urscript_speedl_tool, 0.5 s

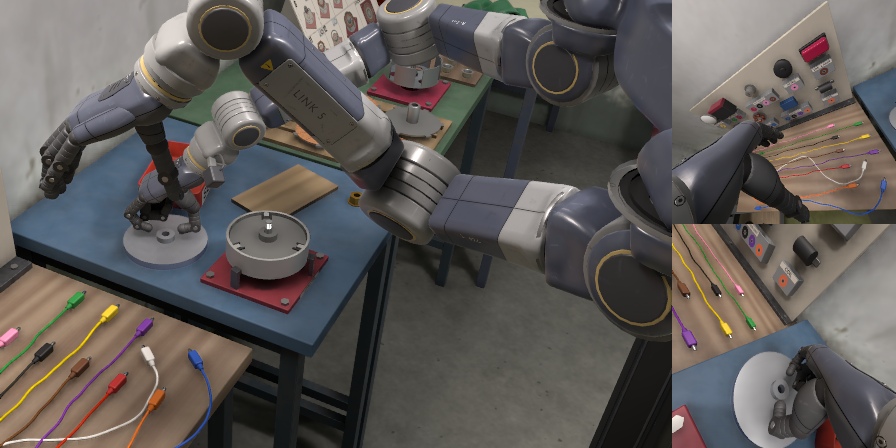R -204 783 1030, 0 100 0, -100 0 -4, 24, tips 16 20 107, 17 74 107, 6 43 74, -10 40 66, -21 39 60. L -183 465 692, 0 100 0, 100 0 -8, 96, tips 15 12 123, 21 -106 124, 4 -106 125, -13 -107 122, -28 -104 102. Base. Camera 803, 6 58 81, 100 -9 0

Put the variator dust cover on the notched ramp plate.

speedl(in_tool([-0.001, -0.001, 0.025, 0.00, 0.00, 0.00]), a=5) # right
rq_move(194) # right
set_thumb([0.002, 0.004, 0.000]) # right
set_index([0.000, 0.000, 0.000]) # right
set_middle([0.000, 0.000, 0.000]) # right
set_ring([0.000, 0.000, 0.000]) # right
set_little([0.000, 0.000, 0.000]) # right
speedl(in_tool([0.000, 0.000, 0.000, 0.00, 0.00, 0.00]), a=5) # left
rq_move(0) # left
set_thumb([0.000, 0.000, 0.000]) # left
set_index([0.000, 0.000, 0.000]) # left
set_middle([0.000, 0.000, 0.000]) # left
set_ring([0.000, 0.000, 0.000]) # left
set_little([0.000, 0.000, 0.000]) # left
set_base([0.000, 0.000, 0.000])
